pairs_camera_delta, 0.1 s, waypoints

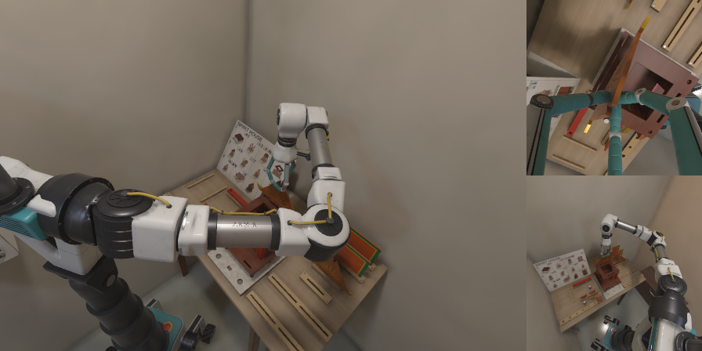R 60 42 973, -6 72 69, -74 43 -52, 2, tips 0 -11 199, 5 3 199, -3 3 199. Base. Camera 1037, 7 -72 -69

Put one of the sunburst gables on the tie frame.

position x=-1 y=+3 z=+3 rotation rx=+0.3 ry=+1.4 rz=+0.7 grip=-2 thumb thumb_x=+0 thumb_y=+10 thumb_z=-3 index index_x=-12 index_y=-7 index_z=-5 middle middle_x=+12 middle_y=-9 middle_z=-6 | base forward=+0 left=+1 turn_left=+0.0
